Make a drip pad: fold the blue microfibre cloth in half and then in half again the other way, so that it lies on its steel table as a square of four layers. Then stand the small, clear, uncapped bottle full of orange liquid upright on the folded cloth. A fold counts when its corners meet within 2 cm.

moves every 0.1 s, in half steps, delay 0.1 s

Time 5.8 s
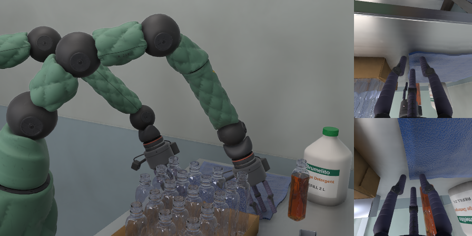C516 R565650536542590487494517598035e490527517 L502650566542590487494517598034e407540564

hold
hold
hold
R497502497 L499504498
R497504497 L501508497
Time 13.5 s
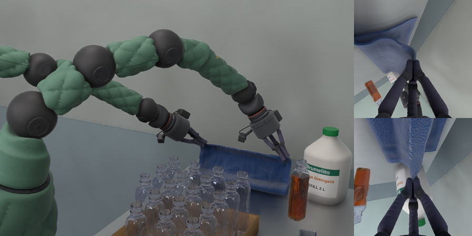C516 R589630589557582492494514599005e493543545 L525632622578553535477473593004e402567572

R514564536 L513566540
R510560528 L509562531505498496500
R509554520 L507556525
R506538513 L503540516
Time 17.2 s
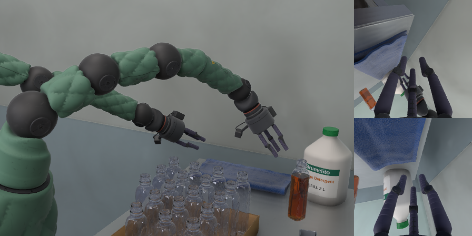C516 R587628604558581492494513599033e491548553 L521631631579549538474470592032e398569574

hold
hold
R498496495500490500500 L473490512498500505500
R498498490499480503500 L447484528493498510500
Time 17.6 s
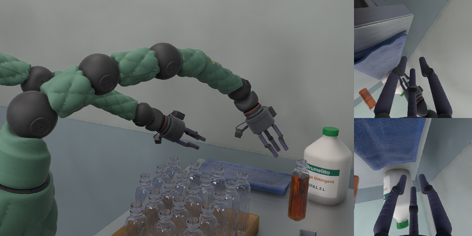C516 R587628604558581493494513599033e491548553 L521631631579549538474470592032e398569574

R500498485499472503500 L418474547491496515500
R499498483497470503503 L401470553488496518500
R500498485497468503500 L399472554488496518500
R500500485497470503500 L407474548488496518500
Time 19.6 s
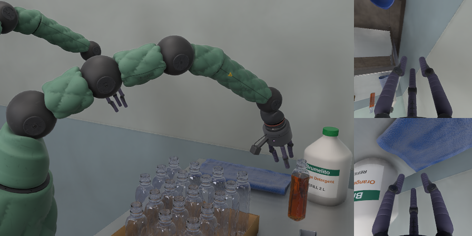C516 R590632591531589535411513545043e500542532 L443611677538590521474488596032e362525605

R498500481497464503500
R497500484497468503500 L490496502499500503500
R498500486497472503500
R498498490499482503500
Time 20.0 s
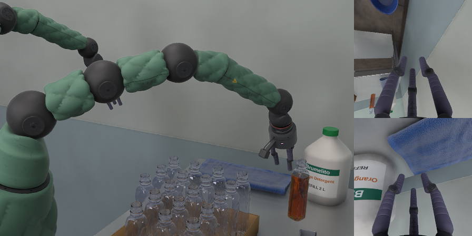C516 R590633588522590538405512528043e501545531 L440611679536591520474489596032e361525606

hold
hold
hold
hold
hold
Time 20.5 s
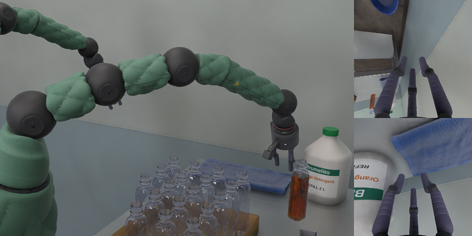C516 R590633588519590539403511522043e502548530 L440611679536591520474489596032e361525606

hold
L499498498
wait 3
R500516504
R501538513
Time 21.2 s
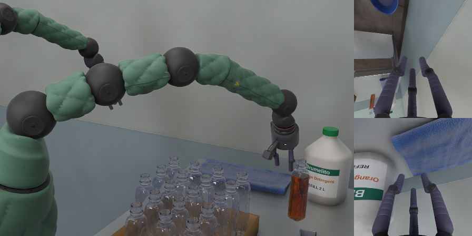C516 R590634588519590539403511522043e502548531 L440611679536591520474489596032e361525606

R504558520
R505562522
R504558518
R502550514
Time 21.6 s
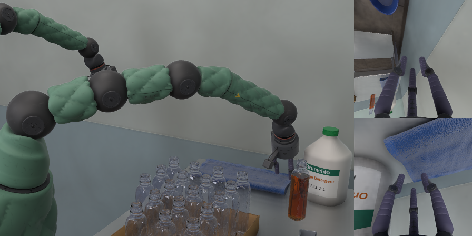C516 R591643591519590539403511522043e504556533 L440611679536591520474489596032e361526606

R500536509
R497526503 L497496497
hold
hold
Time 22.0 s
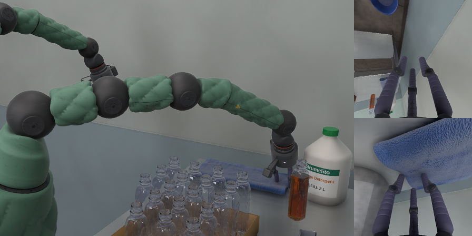C516 R592650593519590539403511522043e504564535 L440611679536591520474489596032e361525606

hold
hold
R493506499500500500490
R490510502500500500490
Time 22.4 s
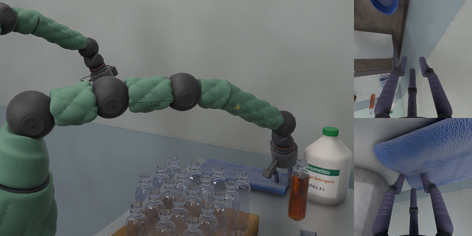C516 R592650593520590539403511522042e504565535 L440611679536591520474489596032e361526606

R484512503500500500490
R477512503
R476512504
R476510504498498501490
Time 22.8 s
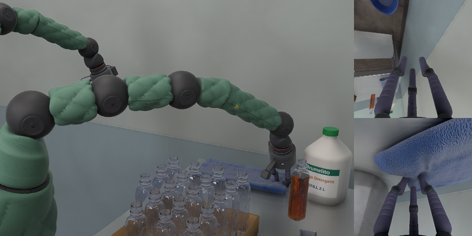C516 R590651593520590539403512523032e504563535 L440611679536591520474489596032e361526606

R477512503499498503490
R479512503499500503490
hold
R488508499500500500490
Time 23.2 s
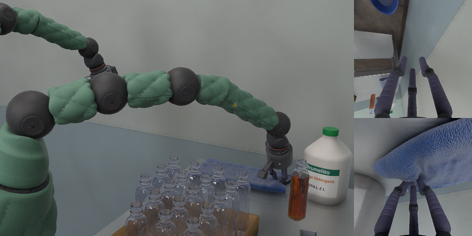C516 R588651594519590539403511522021e504561535 L440611679536591520474489596032e362526606

R490510498500500500490
R490510498498500501490
R490510498499500503490
R492508497499498503491
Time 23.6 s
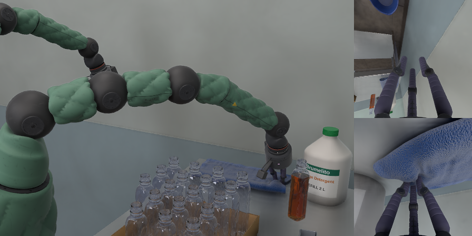C516 R588651594520590539403512522013e504560535 L440611679536591520474489596032e362526606

R494508496498498501493
R494508496498500501493
R494508496500500500493
R494508496500500500494
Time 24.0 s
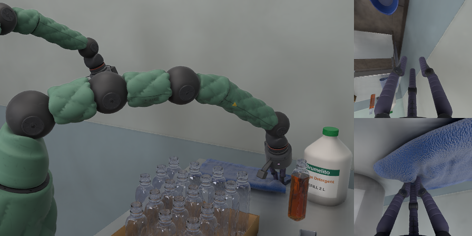C516 R588652594520590539403512522010e504561535 L440611679536591520474489596032e362526606

R494508496500500500495
R494508496498500501495
R492508497499500503495
hold
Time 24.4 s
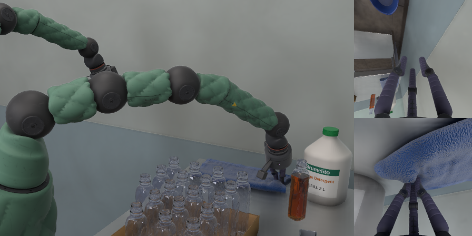C516 R588652594520590539403512522009e504560535 L440611679536591520474489596032e362526606

hold
hold
R487488499
R479470503
R473450508
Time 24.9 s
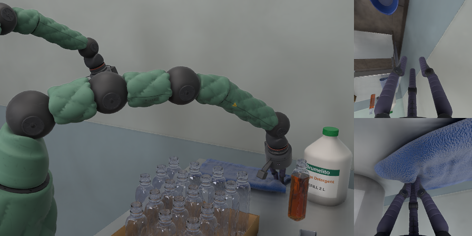C516 R587651594519590539403511522009e503558535 L440611679536591520474489596032e362526606

R472432510
R464422514
R457422517
R449420523500500500500
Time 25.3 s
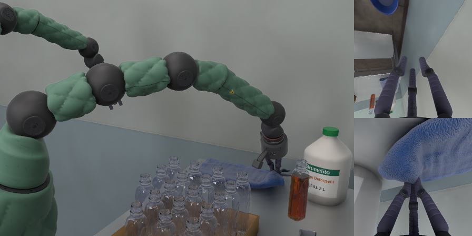C516 R583642596519590539403511522009e501550535 L440611679536591520474489596032e361525606

R442416528
R433416532
R427422533
R420430538
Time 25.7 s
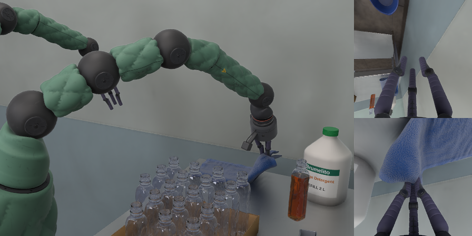C516 R573628602519590539403511522009e494532534 L440611679536591520474489596032e361525606

R415442540
R410464544
R408486545
R406514544
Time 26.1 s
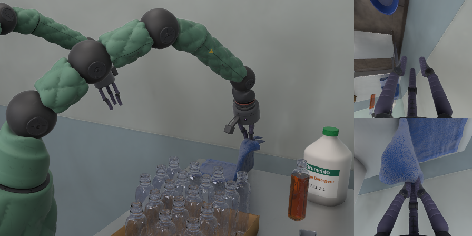C516 R559619609519590539403511522009e487522535 L440611679536591520474489596032e361526606

R411534542
R419550538
R428562534
R437566530
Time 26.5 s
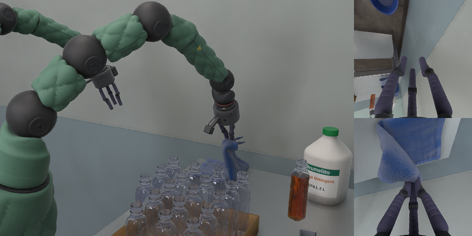C516 R544626616519590539403511522009e484522539 L440611679536591520474489596032e362526606

R448568525
R458562519
R468554512
R479532507
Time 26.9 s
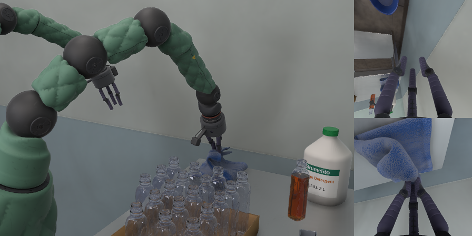C516 R537636620519590539403511522009e484525542 L440611679536591520474489596032e362525606

R488514503
hold
hold
hold
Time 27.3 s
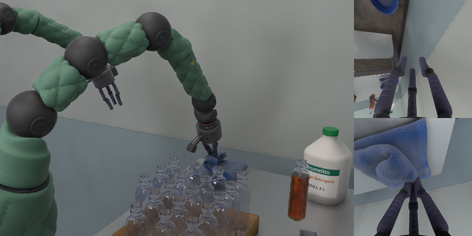C516 R534641621519590539403511522009e484527544 L440611679536591520474489596032e361525606

R497496499500500500531
hold
hold
hold
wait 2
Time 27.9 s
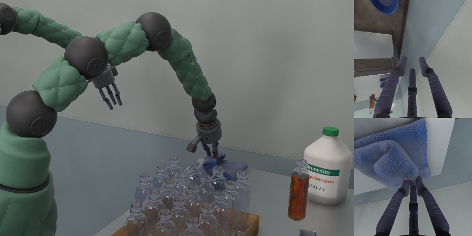C516 R534641621519590539403511522022e484528544 L440611679536591520474489596032e361525606

hold
hold
R498496496500500500505
R498484496
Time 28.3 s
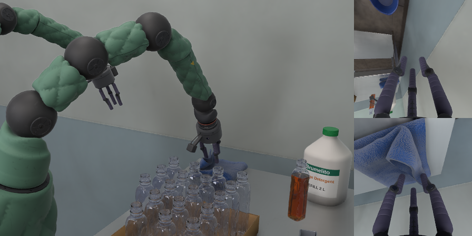C516 R534641621519590539403511522045e484527544 L440611679536591520474489596032e361525606

R498464496500500500505
R497446499
R496440500
R497450499
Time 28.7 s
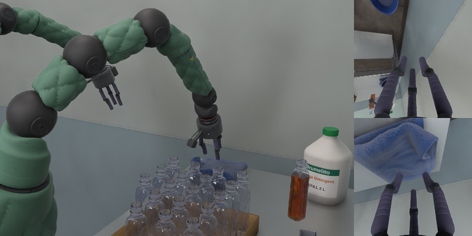C516 R534634621519590539403511522050e483524542 L440611679536591520474489596032e361525606

R497470499
hold
hold
hold
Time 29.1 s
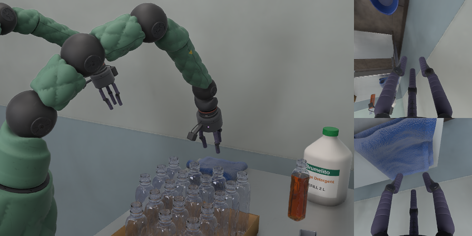C516 R534631621519590539403511522050e482522541 L440611679536591520474489596032e362526606

hold
hold
R488496499496502491500
R478498501490504483504
R468498506487504475500
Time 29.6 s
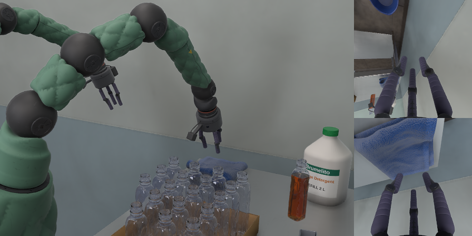C516 R534631621521590537403513522051e482522541 L440611679536591520474489596032e361525606

R463496510485504472500
R460494509484504468507
R458494510482506464500
R458496510480506461500
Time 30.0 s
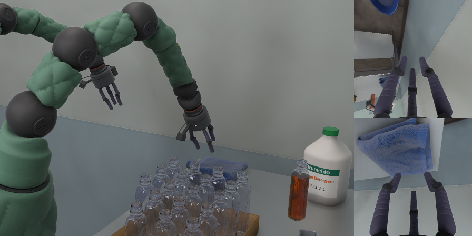C516 R527632623539588527408534522058e473522545 L440611679536591520474489596032e362526606

R457496511481506458500
R457496511481506458505
R458498510481506458500
R460500509479506459500
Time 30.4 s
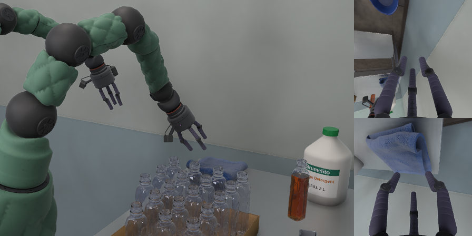C516 R521632625557580517418554520062e467525549 L440611679536591520474489596032e362526606

R464506507479506459500
R468508508479506459504
R472514506480506461500
R477518503480506461500
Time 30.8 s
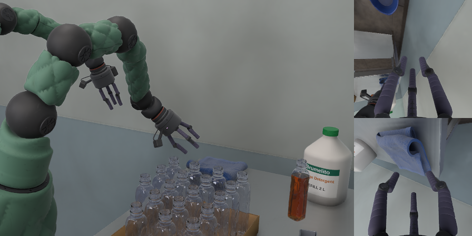C516 R515634626577564504436576514067e460534561 L440611679536591520474489596032e362526606

R483524501479506459500
R487530499479506459503
R490534498480506461500
R495532498482506464500
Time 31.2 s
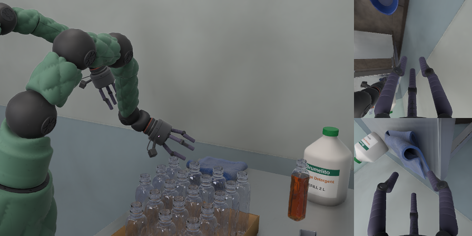C516 R513639627590544495456590506070e456547570 L440611679536591520474489596032e362525606

R495526498484504470500
R495518498490502478500
hold
R497500497498500495500
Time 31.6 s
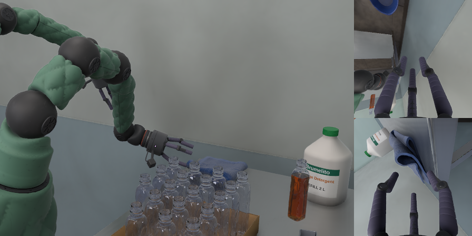C516 R512643627595531490469595500070e454557575 L440611679536591520474489596032e362525606

hold
hold
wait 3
R500496500
hold
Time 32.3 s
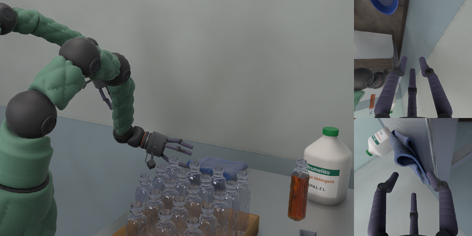C516 R512643627595529490470595499070e454558575 L440611679536591520474489596032e362525606

hold
hold
R505494482500500500505
R511494466500500500507
R519494459
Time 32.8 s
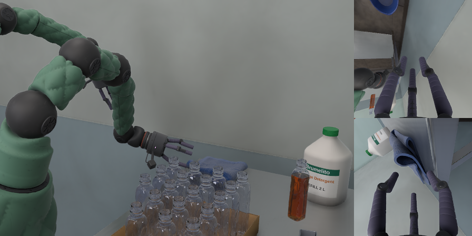C516 R513643626595529490470595499069e455557574 L440611679536591520474489596032e362525606

R524496461
R529494472
R529496482
R527488497
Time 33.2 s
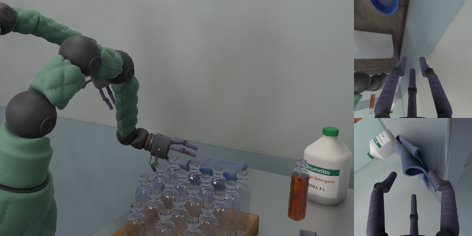C516 R518643620595530490470595499076e458556571 L440611679536591520474489596032e362525606

R523480507
R522472514
R523472516
R528478514
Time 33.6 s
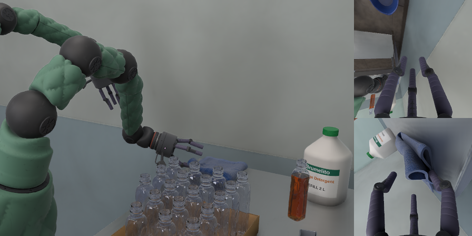C516 R522641621595530490470595499076e460555571 L440611679536591520474489596032e362525606

R533488510
R536492506
R533494505502500499476
R514502502
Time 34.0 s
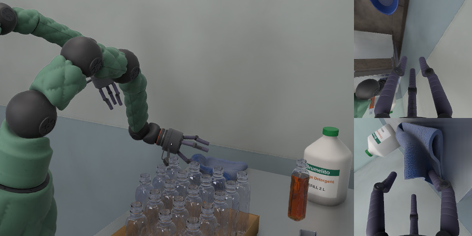C516 R528639623595530490470595499076e462555571 L440611679536591520474489596032e362525606

R496512500500500500460
R485518500500500500460
R483518501500500500460
R486518502500500500460
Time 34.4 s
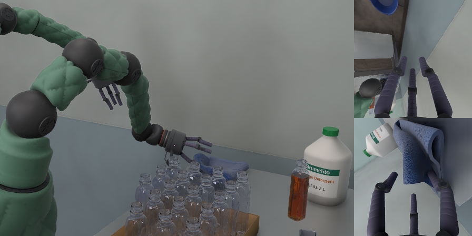C516 R529641623595530490470595499068e462557571 L440611679536591520474489596032e362525606

R489516500500500500460
R494508501500500500490
R496500500502500499494
R497496499500500500494
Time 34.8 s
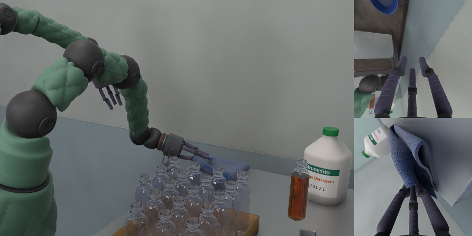C516 R527644624595530490470595499011e461560572 L440611679536591520474489596032e362525606

R497496499500500500494
hold
R497496499500500500491
R497496499500500500493
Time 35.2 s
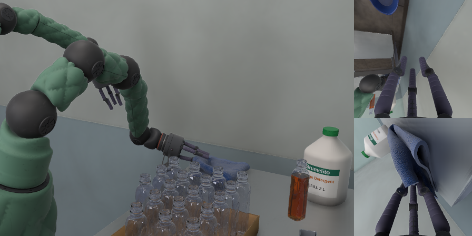C516 R527644624595530490470595499009e461560573 L440611679536591520474489596032e362525606

R497496499500500500495
R497494499500500500495
R499494498500500500495
hold
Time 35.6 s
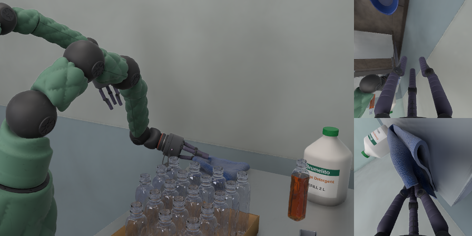C516 R527644624595530490470595499007e461560573 L440611679536591520474489596032e362525606

hold
hold
R506476493505500506500
R514454487509500516500
R524432480513500525500
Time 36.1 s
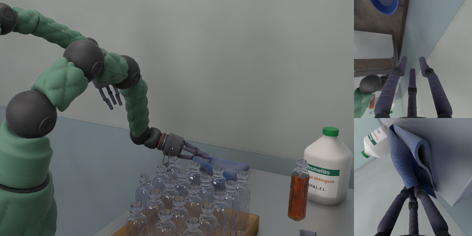C516 R527644624595531490469595500006e462559572 L440611679536591520474489596032e362525606

R532426475516500532500
R542428471518500536500
R551432466522500539500
R557442461522500540500
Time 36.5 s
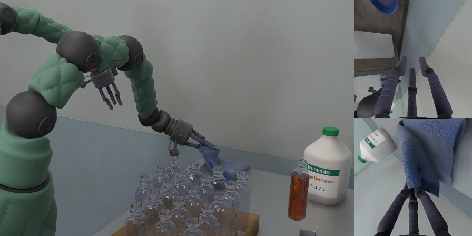C516 R533633620588547493454588508006e465542563 L440611679536591520474489596032e362525606

R561448460523502542500
R565458458523502542500
R565464458525504541500
R568474456524504540500
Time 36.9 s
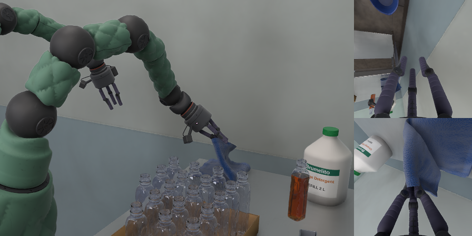C516 R545624613572569501432571520006e472527548 L440611679536591520474489596032e362526606

R568482456526506539500
R572492455526506539500
R573500452526506539500
R575510451524506540500
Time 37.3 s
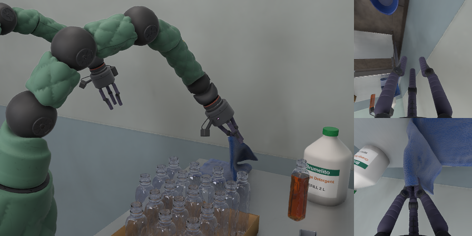C516 R557622606555583510419549532006e480523540 L440611679536591520474489596032e362526606

R575524451524506540500
R571538453523506538500
R566550457523506536500
R557558461520506530500
